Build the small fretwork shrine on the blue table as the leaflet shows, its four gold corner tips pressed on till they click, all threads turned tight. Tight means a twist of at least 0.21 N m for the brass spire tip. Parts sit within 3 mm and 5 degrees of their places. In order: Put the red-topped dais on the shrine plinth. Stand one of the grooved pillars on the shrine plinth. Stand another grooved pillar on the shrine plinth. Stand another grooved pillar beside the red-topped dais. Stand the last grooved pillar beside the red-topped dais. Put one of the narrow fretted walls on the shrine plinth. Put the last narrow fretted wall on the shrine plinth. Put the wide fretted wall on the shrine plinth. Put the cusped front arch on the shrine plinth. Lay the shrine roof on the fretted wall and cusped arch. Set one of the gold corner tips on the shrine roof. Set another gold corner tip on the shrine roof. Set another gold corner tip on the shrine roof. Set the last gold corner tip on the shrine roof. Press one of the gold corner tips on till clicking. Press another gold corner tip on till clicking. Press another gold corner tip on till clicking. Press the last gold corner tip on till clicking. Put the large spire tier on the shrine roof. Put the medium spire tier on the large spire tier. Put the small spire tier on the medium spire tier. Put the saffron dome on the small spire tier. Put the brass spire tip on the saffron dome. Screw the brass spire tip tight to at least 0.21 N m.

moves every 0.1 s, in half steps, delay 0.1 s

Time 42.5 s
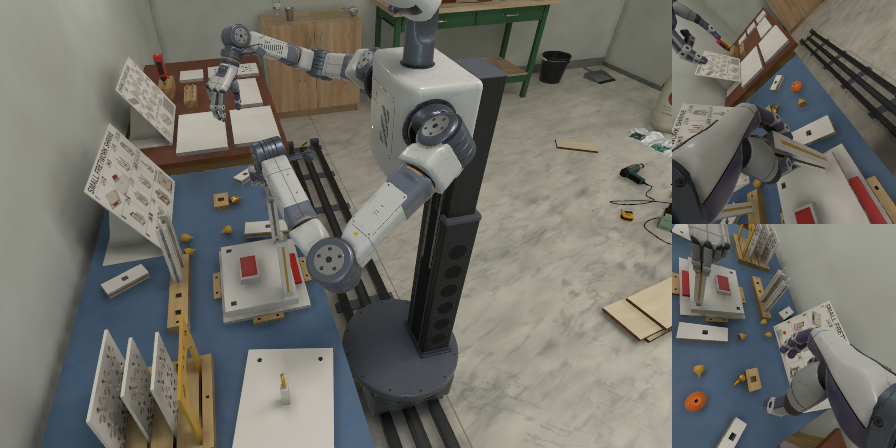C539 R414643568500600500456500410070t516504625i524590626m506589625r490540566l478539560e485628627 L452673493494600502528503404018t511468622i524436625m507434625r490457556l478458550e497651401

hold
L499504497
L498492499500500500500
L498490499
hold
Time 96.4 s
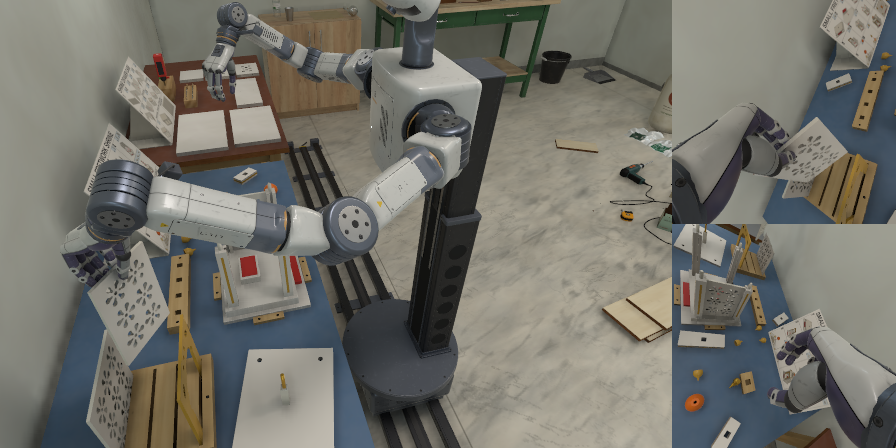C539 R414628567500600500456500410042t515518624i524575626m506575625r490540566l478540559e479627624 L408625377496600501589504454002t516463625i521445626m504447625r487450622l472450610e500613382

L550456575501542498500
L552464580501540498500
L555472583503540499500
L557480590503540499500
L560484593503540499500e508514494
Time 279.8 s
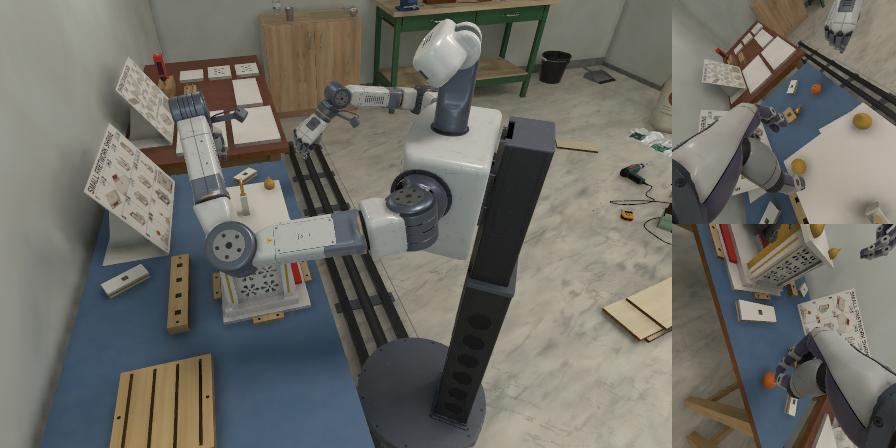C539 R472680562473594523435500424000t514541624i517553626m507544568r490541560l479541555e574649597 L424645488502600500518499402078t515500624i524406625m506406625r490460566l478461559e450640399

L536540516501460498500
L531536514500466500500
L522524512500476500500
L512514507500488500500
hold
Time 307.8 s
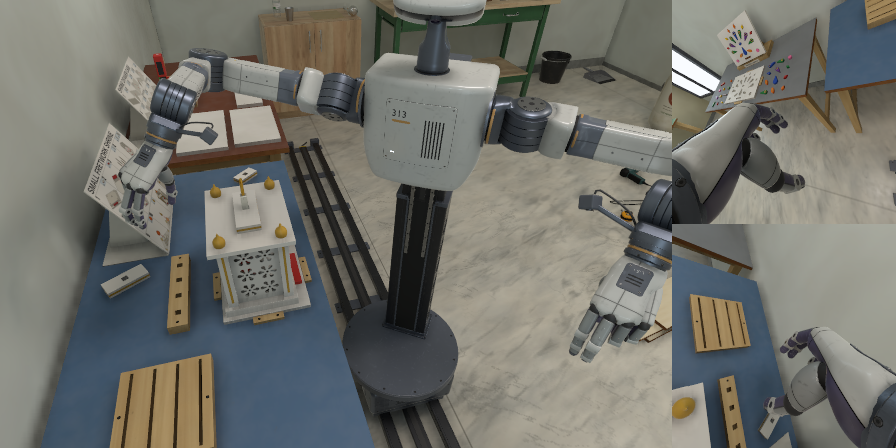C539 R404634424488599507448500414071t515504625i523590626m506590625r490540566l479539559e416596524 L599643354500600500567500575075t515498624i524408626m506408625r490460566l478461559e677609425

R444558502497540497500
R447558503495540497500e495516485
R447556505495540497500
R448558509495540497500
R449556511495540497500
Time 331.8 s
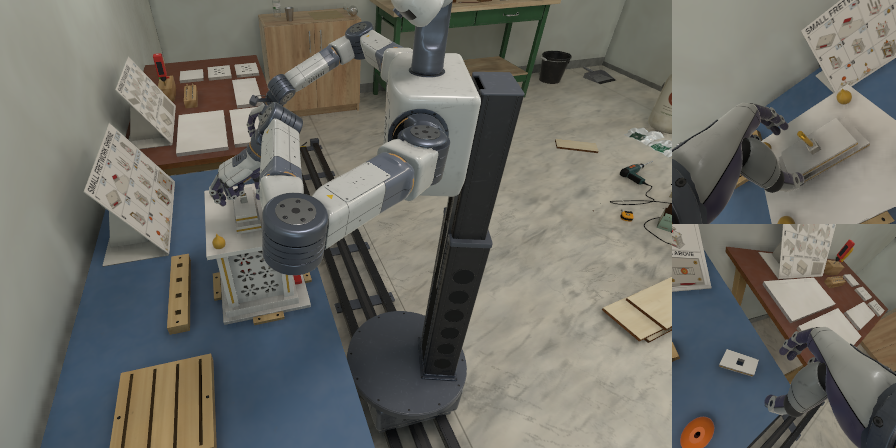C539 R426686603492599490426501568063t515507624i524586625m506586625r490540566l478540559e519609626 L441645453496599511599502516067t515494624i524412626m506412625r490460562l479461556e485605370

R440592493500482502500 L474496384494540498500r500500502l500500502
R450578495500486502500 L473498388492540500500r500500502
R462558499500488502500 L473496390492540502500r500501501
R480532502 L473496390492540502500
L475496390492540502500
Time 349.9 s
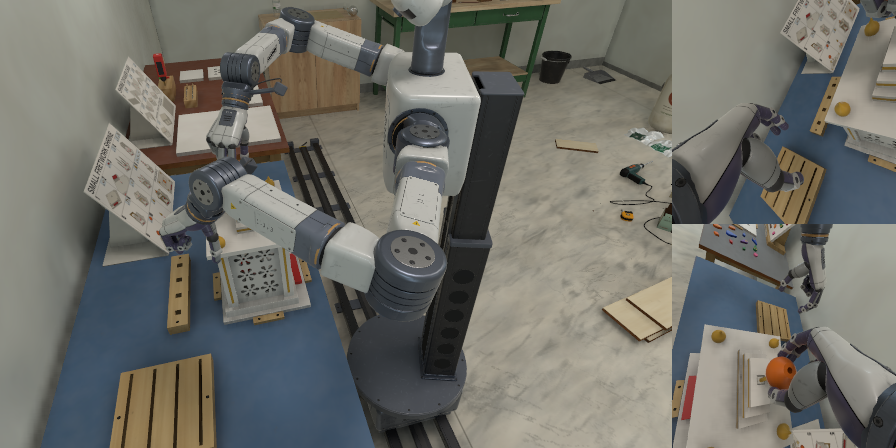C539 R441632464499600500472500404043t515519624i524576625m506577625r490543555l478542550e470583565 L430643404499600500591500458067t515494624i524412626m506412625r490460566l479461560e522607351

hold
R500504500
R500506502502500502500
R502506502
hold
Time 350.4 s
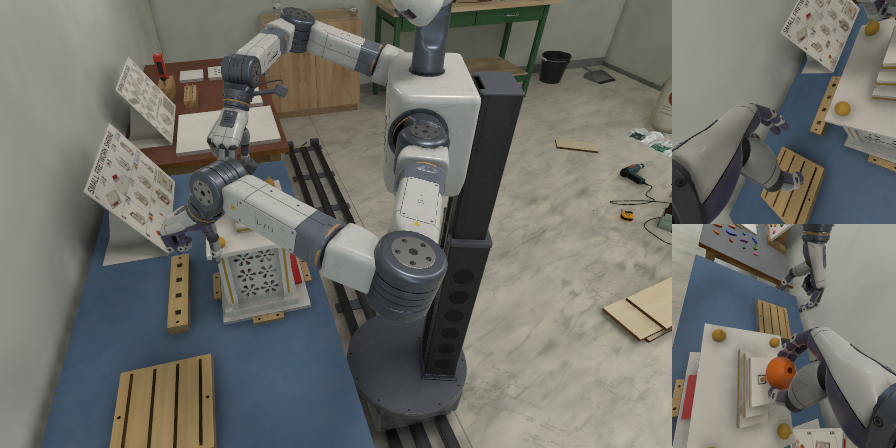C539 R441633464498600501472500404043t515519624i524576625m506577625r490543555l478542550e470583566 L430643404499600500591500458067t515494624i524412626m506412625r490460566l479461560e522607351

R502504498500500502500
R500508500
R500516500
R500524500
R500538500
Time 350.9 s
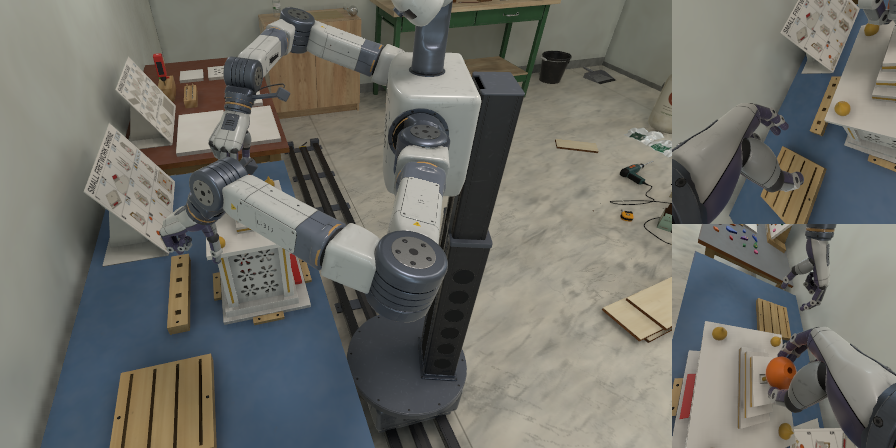C539 R441636464497600501472500404043t515519624i524576625m506577625r490543555l478542550e470583566 L430643404499600500591500458067t515494624i524412626m506412625r490460566l479461560e522607351

R500554500e494518498
R500556500e494518498
R500538500e496512498
R500520500
hold
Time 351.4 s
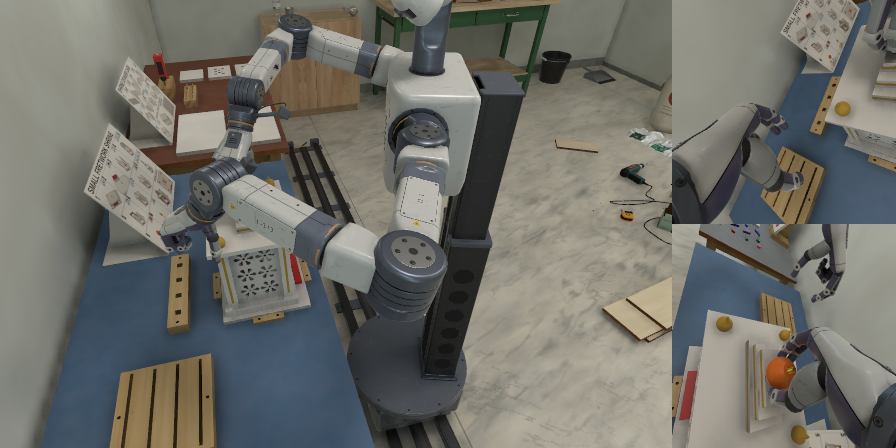C539 R441646464497600501472500404043t515519624i524576625m506577625r490543555l478542550e469587565 L430643404499600500591500458067t515494624i524412626m506412625r490460566l479461560e522607351

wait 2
Rt500514497i499493499m500493498
Rt500505500i500498500m500498500
Rt500499500i500501500m500501500
Rt500497500i500503500m500503500
Rt500495500i500505500m500505500
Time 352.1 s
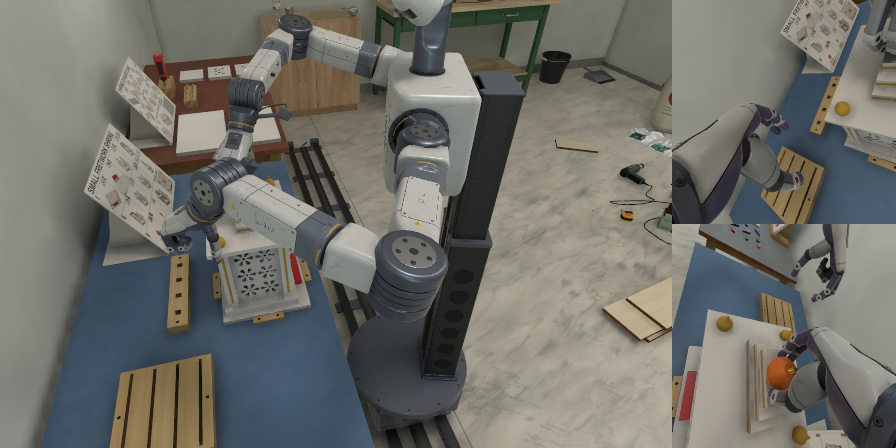C539 R441647463497600501472500404045t515517624i524577625m506578625r490543555l478542550e469588565 L430643404499600500591500458067t515494624i524412626m506412625r490460566l479461560e522607351

Rt500487500i500512500m500512500r500498504l500498504
Rt500489500i500514500m500508501l500499503
R500500500t500493500i500513500r500498507l501498506
Ri500506500l501499502
Ri500498500r500500503l501498503
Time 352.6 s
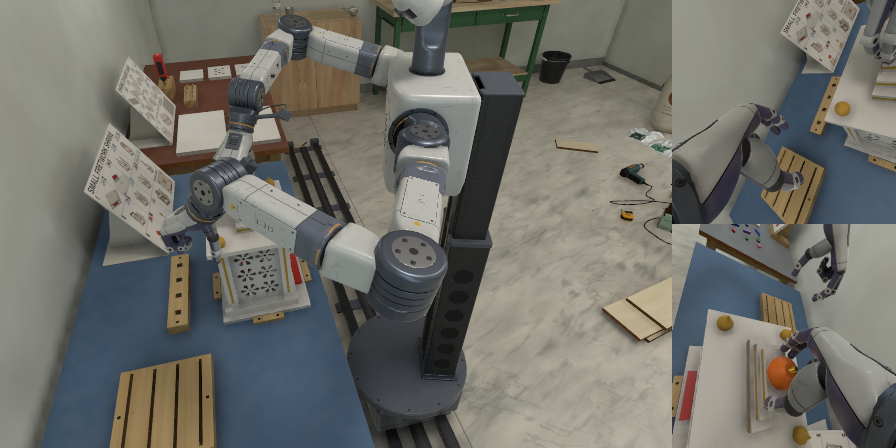C539 R441647464497600501472500404070t515505624i524593625m506588625r490541561l478540555e469588565 L430643404499600500591500458067t515494624i524412626m506412625r490460566l479461560e522607351

Ri500495500r500500502l501499503
Ri500495500r500500502
R500498500r500500502
R500488500r500500502l500500501
R500474500
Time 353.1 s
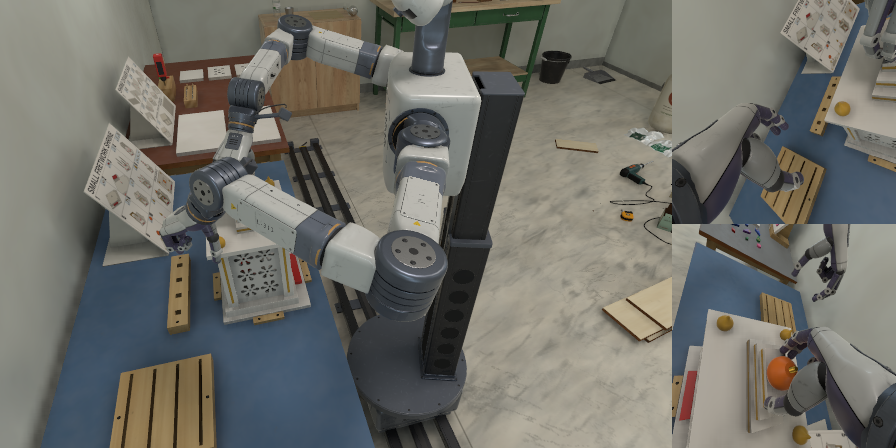C539 R441647464497600501472500404068t515505624i524588625m506588626r490541565l479539559e469588565 L430643404499600500591500458067t515494624i524412626m506412625r490460566l479461560e522607351

R502454500r500499501
R508444500
R536450496e512464502
R568472493e516458504
R592494491e516460504
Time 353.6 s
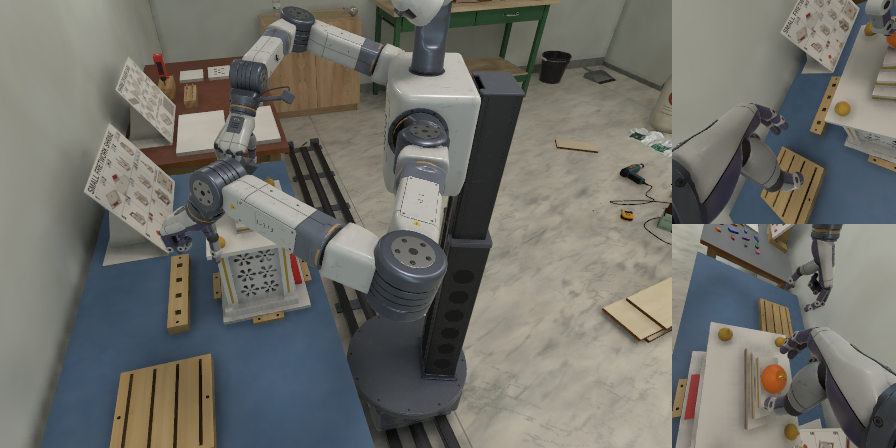C539 R446636463497600501472500404068t515505624i524588625m506588626r490540566l479539559e470583566 L430643404500600500591500458067t515494624i524412626m506412625r490460566l479461560e522607351

R598510491e512468500
R584516493e510474496
R562514495
R534508496
hold
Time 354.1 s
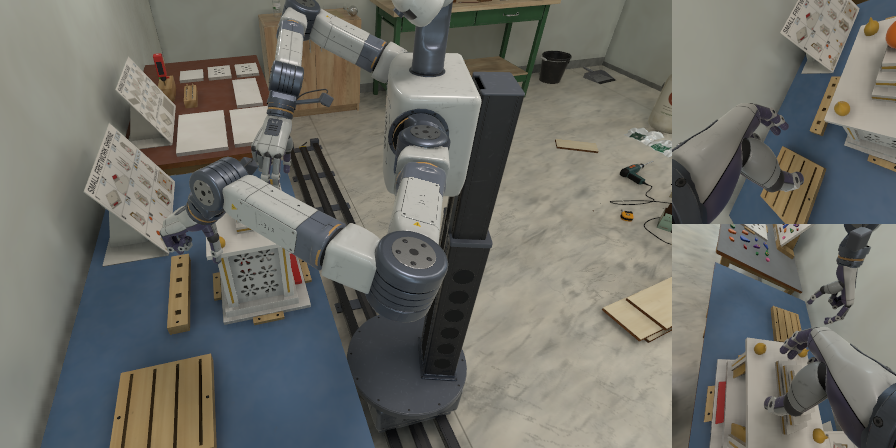C539 R466638462496600501472500404068t515505624i524588625m506588626r490540566l479539559e474575566 L430643404499600500591500458067t515494624i524412626m506412625r490460566l479461560e522607351

hold
hold
Ri500501500m500499500
Rt500496501i498505501m500487496
Rt500490500i495512500m499466480
Rt500485499i494514499m500460462
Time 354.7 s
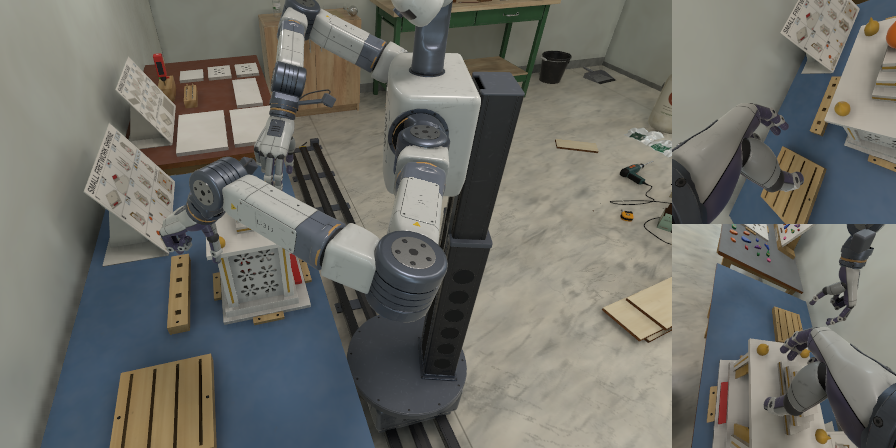C539 R466638462497600501472500404068t515503625i523591626m506580623r490540566l479539559e474575566 L430643404499600500591500458067t515494624i524412626m506412625r490460566l479461560e522607351

Rt500486498i493512498m501470458
hold
hold
Rm500499494
Rm500500495
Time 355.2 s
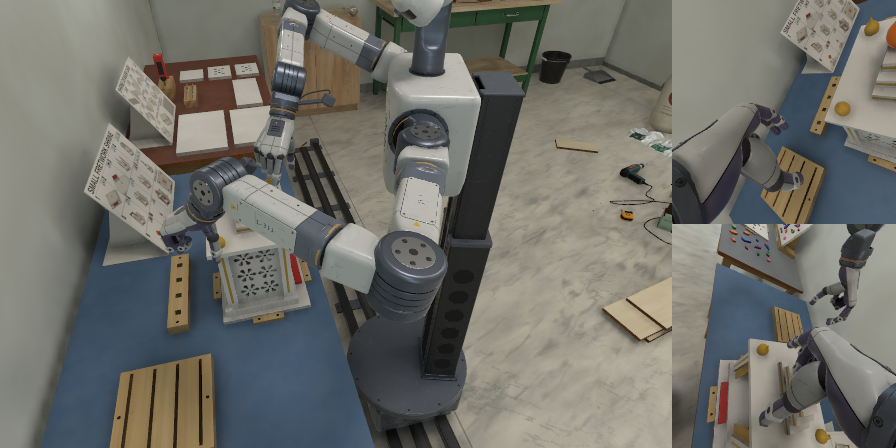C539 R466638462497600501472500404072t515488623i515606624m506543578r490540566l479539559e474575566 L430643404499600500591500458067t515494624i524412626m506412625r490460566l479461560e522607351

B500500505
B500500517
B500500534
B500500550
B500500561
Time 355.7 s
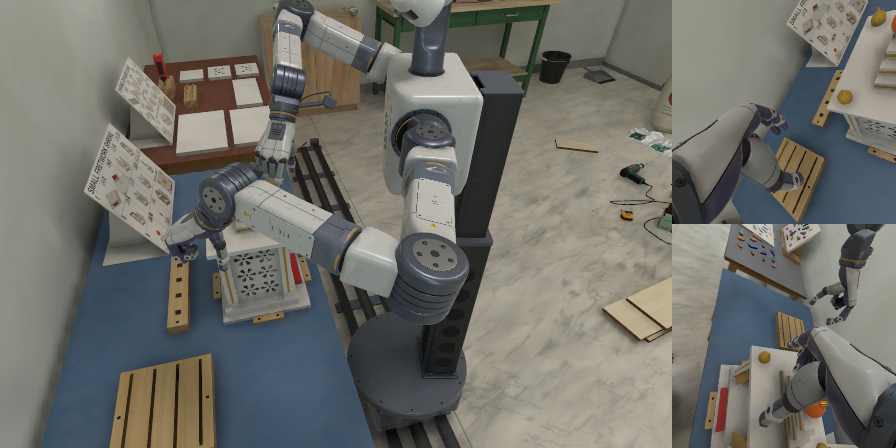C539 R468638455497600501479500402072t515487623i515606624m506543574r490540566l479539559e470575561 L436643396500600499594500465067t515494624i524412626m506412625r490460566l479461560e528607349

B500500565
B500500563
B500500557
B500500544
B500500527
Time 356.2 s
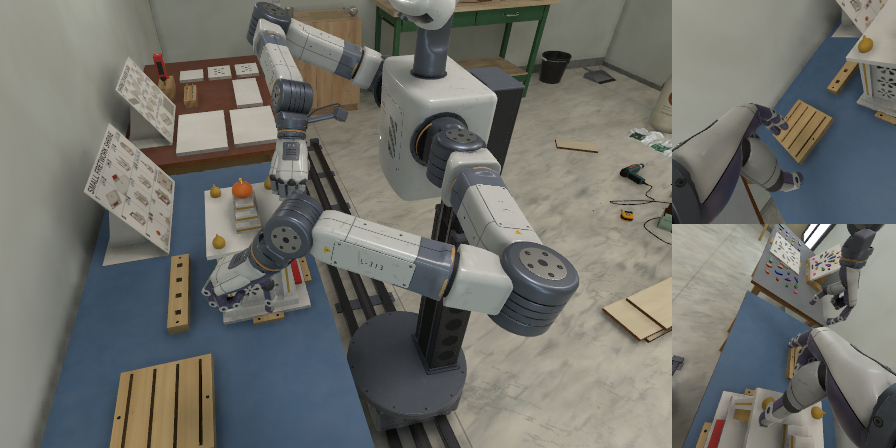C539 R479638435496600500502500400072t515487623i515606624m506543574r490540566l479539559e456575538 L461643369499600500599501487067t515494624i524412626m506412625r490460566l479461560e561607345

hold
hold
hold
hold
hold
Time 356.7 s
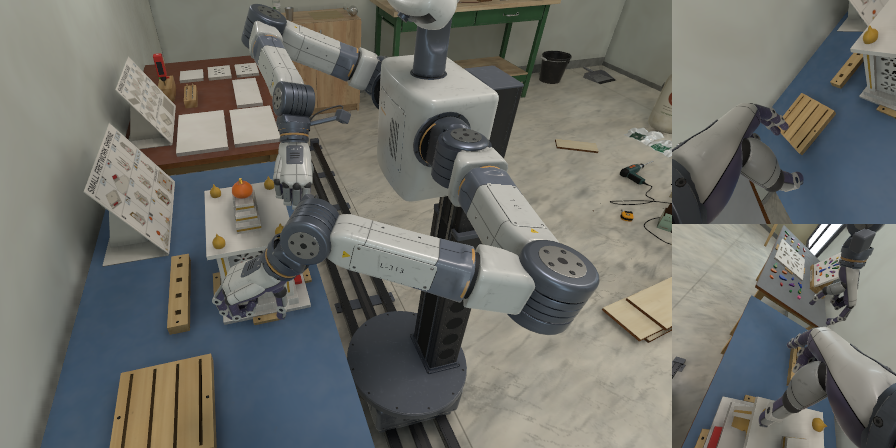C539 R480638433497600500505500400072t515487623i515606624m506543574r490540566l479539559e454575533 L464643367500600500599500490067t515494624i524412626m506412625r490460566l479461560e568607345

hold
hold
hold
hold
R500506500 L500506500
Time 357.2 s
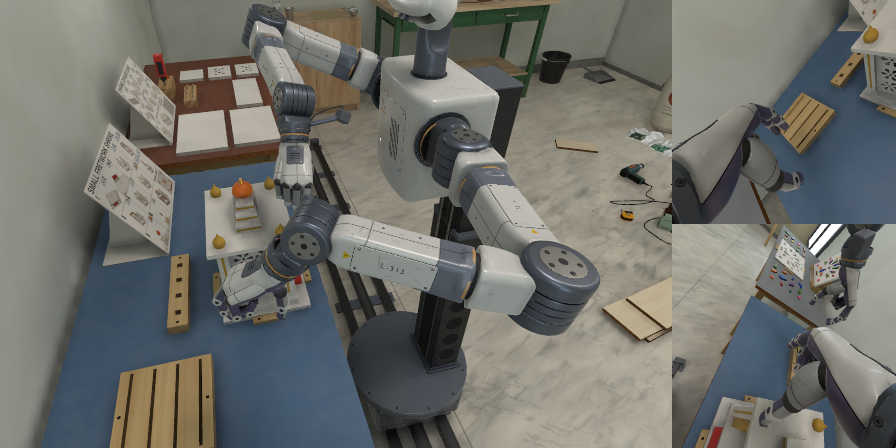C539 R480638432497600500505500400072t515487623i515606624m506543574r490540566l479539559e454575533 L464643366500600500599500490067t515494624i524412626m506412625r490460566l479461560e568607345

R500520500e500518500 L500520500e500518500
R500538500e500536500 L500538500e500536500
R500550500e500548500 L500550500e500548500
R498554499e498550499 L498554499e502548501
R500550500e498548499 L500550500e502544501
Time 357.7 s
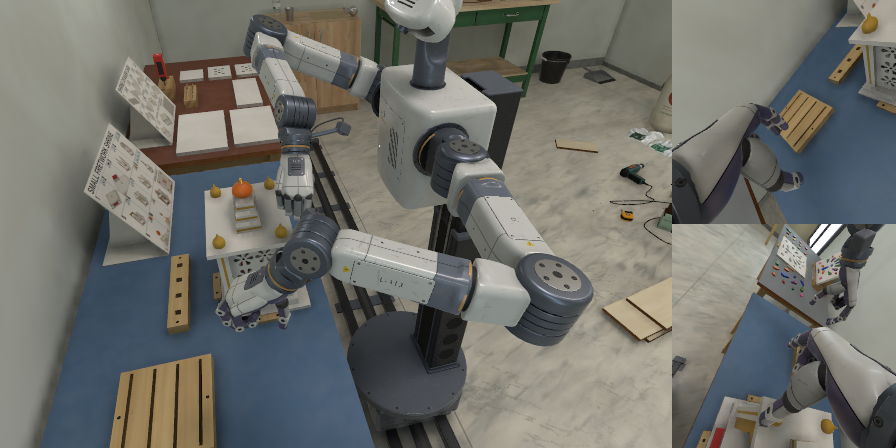C539 R480646432497600500505500400072t515487623i515606624m506543574r490540566l479539559e453581533 L464651366500600500599500490067t515494624i524412626m506412625r490460566l479461560e568613345

R500544500e500544500 L500544500e500542500
R502542501e500544500 L500540500e500544500
R500540500e502542501 L500540500e500544500
R500528500e501536503 L500528500e498540499
L500512500
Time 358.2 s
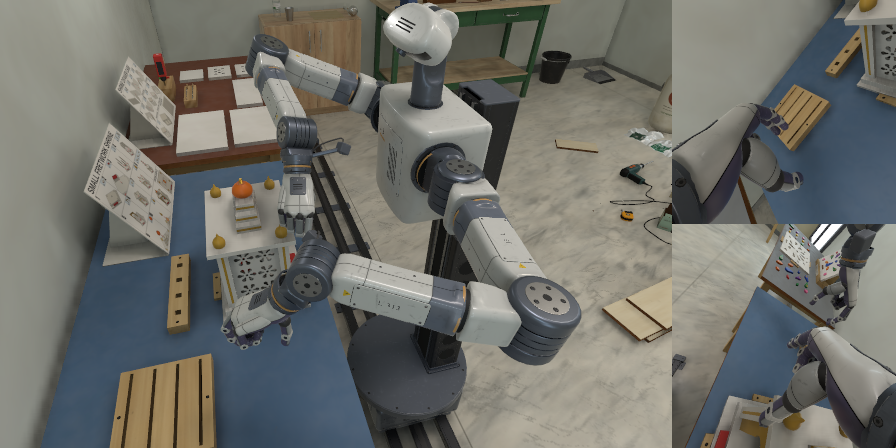C539 R480657432497600500505500400072t515487623i515606624m506543574r490540566l479539559e453592533 L464662366500600500599500490067t515494624i524412626m506412625r490460566l479461560e568624345

hold
hold
hold
hold
R499480502t500503501i500498501
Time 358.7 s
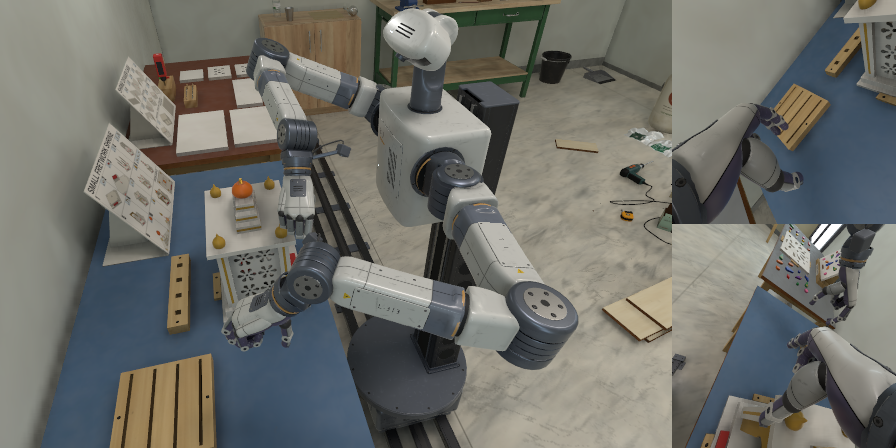C539 R480658432497600500505500400072t515487623i515606624m506543574r490540566l479539559e453594534 L464663366499600500599500490067t515494624i524412626m506412625r490460566l479461560e568627345

R495458509499498502500t500512502i500489502
R484438533500494506500i500489502
R470438560500492506500t500513501i500488501
R458456583499492508500t500510499e507502596
R449480596499492508500t500509499i500498498e507516606
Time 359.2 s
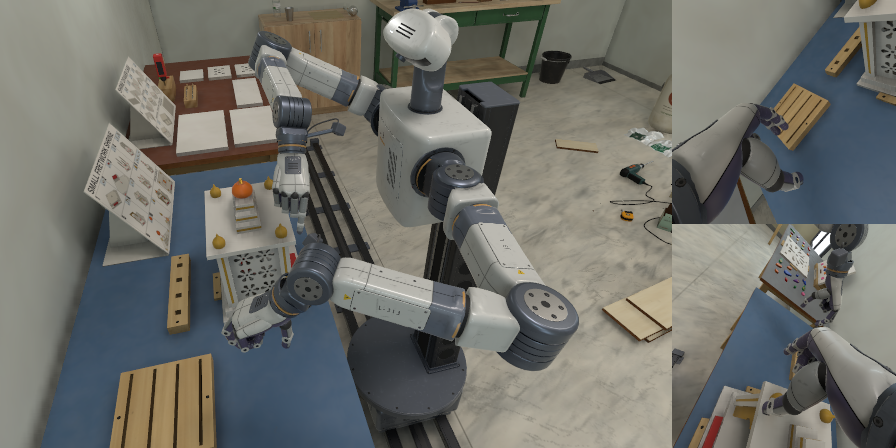C539 R476646440493600499508500400051t515501625i515591627m506543574r490540566l479539559e454592542 L464663366499600500599501490067t515494624i524412626m506412625r490460566l479461560e568627345

R448494600499492508500t500510500i500495499e510528610
R448496598500490506500t500505500i500491499e513536607
R450498599500490506500t500505500i500490500e521538603
R450498599500492506500t500503500i500496500
R448498600501492509500t500503500i500496500
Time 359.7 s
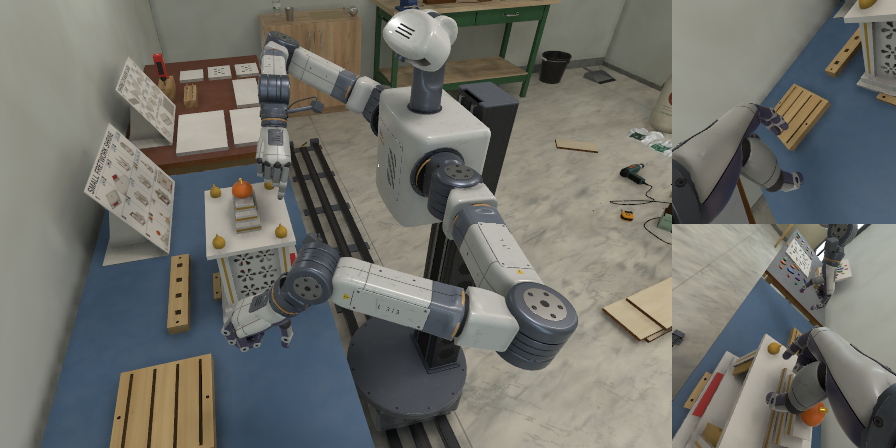C539 R463644465486599497516499401035t515512624i515581625m506543574r490540566l479539559e457599569 L464663366499600500599501490067t515494624i524412626m506412625r490460566l479461560e568627345

R448498598501492509500t500503500i500497500
R448496598499492508500t500499500i500498500e545538584
R448496598500492506500t501505499i501493499m500500499r500500499l500501500e549534579
R448496598500492506500t501500500i500499500m500500501r500501500e549534570
R448498600499490508500t500506499i500494499m500500499r500500499e550532562
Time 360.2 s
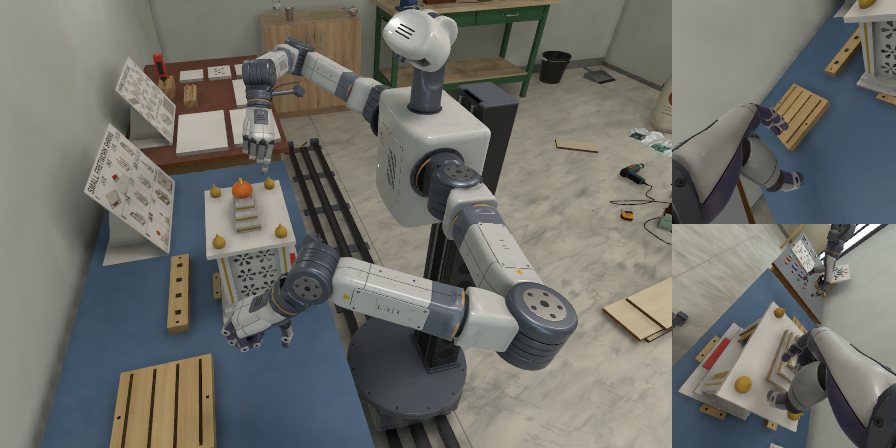C539 R449643490479598495523500403028t515516624i515575625m506543574r490540566l479539559e467610592 L464663366500600500599500490067t515494624i524412626m506412625r490460566l479461560e568628345

R448500600499490508500t499500500i500503500m500500501r500500501
R448502598499492508500
R448508598499492508500t500498501
R448514598499490508500
R448522598497490509500
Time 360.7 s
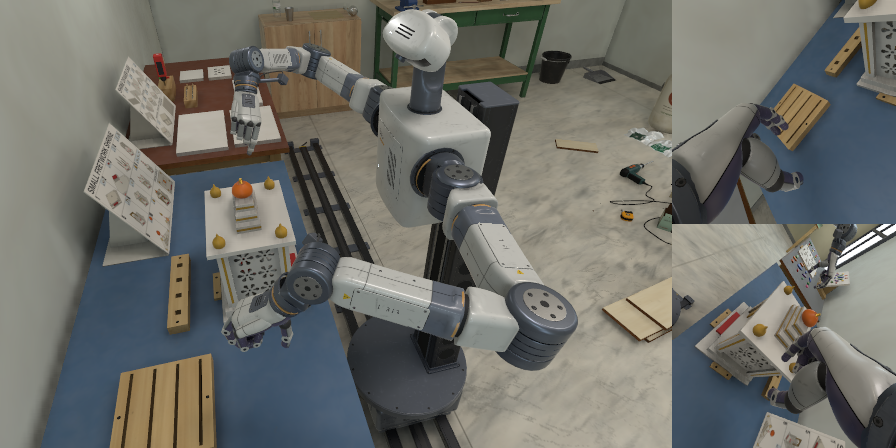C539 R436644515473596491531500405029t515516624i515577625m506543574r490540566l478539559e480618606 L464663366499600500599500490067t515494624i524412626m506412625r490460566l479461560e568628345

R449528597497490509500
R452540593499490510500e536514523
R454548588499488510500
R458560583497488509500
R460572577497488509500
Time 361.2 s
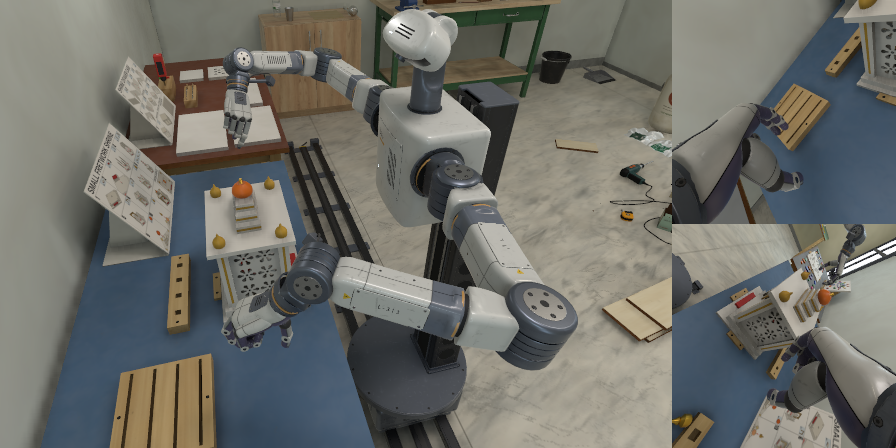C539 R423653539466593485540500408029t515516625i515577625m506543574r490540566l478539559e489623613 L464663366499600500599500490067t515494624i524412626m506412625r490460566l479461560e568628345

R465582570496490511500
R468588561496490511500
R475596553497490509500
R478602543497488509500
R484606533497490509500
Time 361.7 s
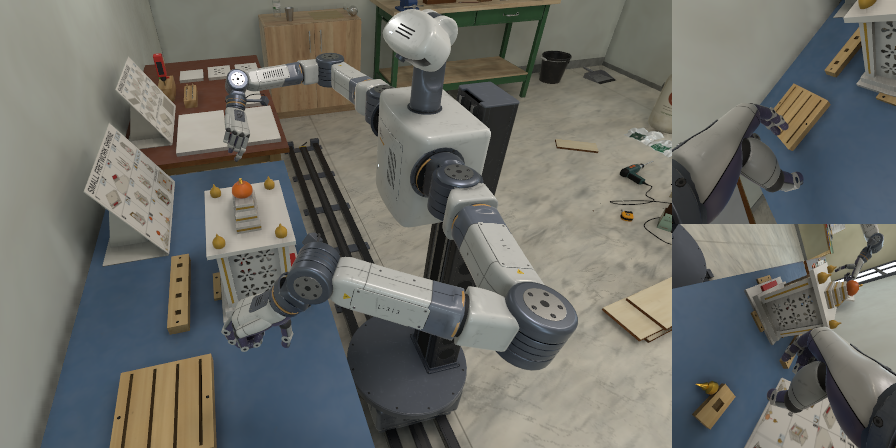C539 R415675554461589478548500412029t515516625i515577625m506543574r490540566l478539559e493628615 L464663366500600500599500490067t515494624i524412626m506412625r490460566l479461560e568628345

R487608525495490509500
R491610518495492507500
R493606513495492507500e479518488
R497590508498494506500
R498564506498496506500
